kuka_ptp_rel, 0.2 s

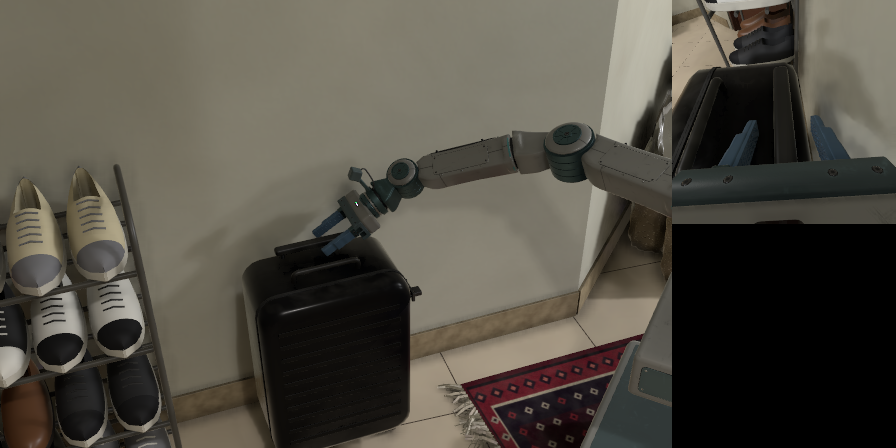R joints 29 92 68 51 -19 28 -71, 863 75 507, 57 64 -51, 75 -66 1, 60. Torso joints 195. Camera 13 1352 1587, 45 -70 -56, -86 -51 -5

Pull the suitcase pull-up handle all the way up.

PTP_REL {A1 0.04, A2 -0.03, A3 0.01, A4 0.07, A5 0.01, A6 0.01, A7 0.01}
GRIP(20.2)
